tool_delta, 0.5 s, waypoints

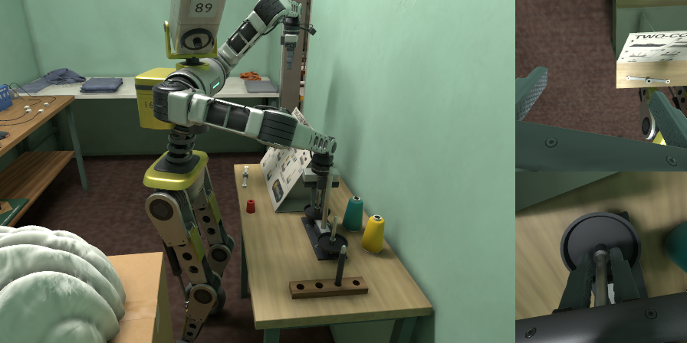R 214 613 1013, 0 100 0, 100 0 2, 20. L 144 253 1554, 0 100 0, -15 0 -99, 110. Base. Camera 689, 1 44 90, 100 -2 0

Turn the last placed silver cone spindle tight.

R500500500500500501480 L500500500 B500500500
